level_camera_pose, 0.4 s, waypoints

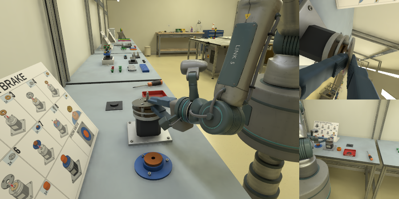R 13 240 556, -59 18 79, -12 -98 13, 5. Base. Camera 376, 0 38 92, 100 0 0
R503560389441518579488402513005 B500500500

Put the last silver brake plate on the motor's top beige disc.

R504559388441518579488402513020
